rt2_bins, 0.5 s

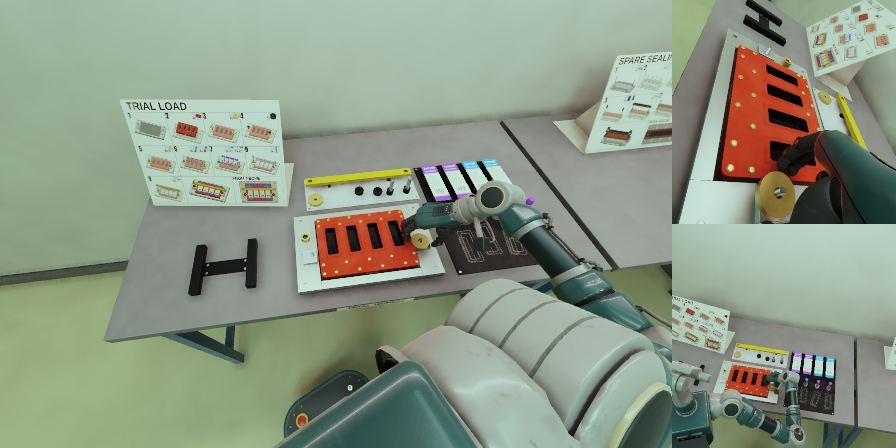R 310 -416 929, 0 0 -100, 76 65 0, 56, tips 15 12 124, 24 83 125, 6 84 126, -10 41 65, -22 40 58. Base. Head -30 56. Camera 112 -41 1540, 48 -27 -83, -50 -87 0

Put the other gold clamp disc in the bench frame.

0 135 131 149 128 128 128 110 128 128 128 128 128 128 128 127 128 128 128 129 128 128 128 128 128 128 128 128
